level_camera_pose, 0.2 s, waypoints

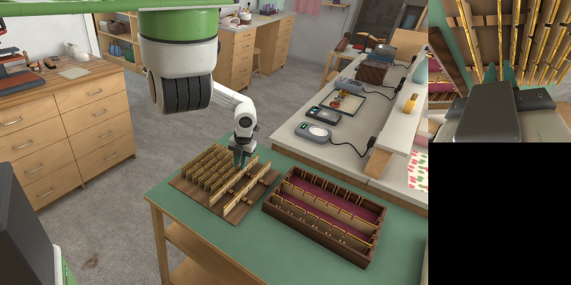R 133 694 814, 2 100 3, -87 0 49, 18. Base. Camera 1616, 3 59 81, 100 -4 0
R533673453502600503413500549018 B500500500

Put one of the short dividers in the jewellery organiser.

R528676458504600506419500558018
